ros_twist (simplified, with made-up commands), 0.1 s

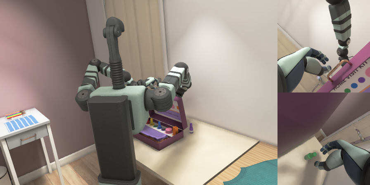R 611 -171 113, -1 0 -100, 51 86 0, 34, tips 13 16 104, 20 63 105, 5 63 105, -8 34 55. L 455 -107 338, 58 -42 -70, -58 40 -71, 14, tips 13 -26 104, 20 -53 105, 5 -53 105, -9 -34 56. Base. Camera -1027 -455 798, 91 30 -30, 27 -96 -11

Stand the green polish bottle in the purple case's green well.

right_twist: {linear: {x: 0.006, y: 0.029, z: -0.006}, angular: {x: 0.00, y: -0.02, z: 0.06}}
right_gripper: {position: 0.034}
right_thumb: {thumb_x: 0.000, thumb_y: 0.000, thumb_z: 0.000}
right_index: {index_x: 0.000, index_y: 0.000, index_z: 0.000}
right_middle: {middle_x: 0.000, middle_y: 0.000, middle_z: 0.000}
right_ring: {ring_x: 0.000, ring_y: 0.000, ring_z: 0.000}
left_twist: {linear: {x: -0.005, y: 0.003, z: 0.002}, angular: {x: 0.00, y: 0.00, z: 0.00}}
left_gripper: {position: 0.014}
left_thumb: {thumb_x: 0.000, thumb_y: 0.000, thumb_z: 0.000}
left_index: {index_x: 0.000, index_y: 0.000, index_z: 0.000}
left_middle: {middle_x: 0.000, middle_y: 0.000, middle_z: 0.000}
left_ring: {ring_x: 0.000, ring_y: 0.000, ring_z: 0.000}
cmd_vel: {linear: {x: 0.000, y: 0.000}, angular: {z: 0.00}}
